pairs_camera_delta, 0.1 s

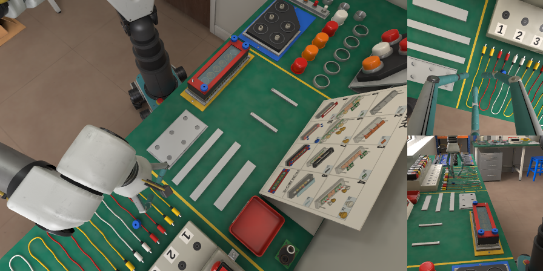R -141 135 580, 2 36 93, -81 56 -20, 36, tips 0 -25 200, 21 12 200, -21 12 199. Base. Camera 1483, -1 -36 -93

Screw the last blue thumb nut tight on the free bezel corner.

position x=-34 y=+61 z=-9 rotation rx=-0.3 ry=-4.3 rz=-10.4 grip=-1 thumb thumb_x=+0 thumb_y=+0 thumb_z=+0 index index_x=+0 index_y=+0 index_z=+0 middle middle_x=+0 middle_y=+0 middle_z=+1 | base forward=+0 left=+0 turn_left=+0.0
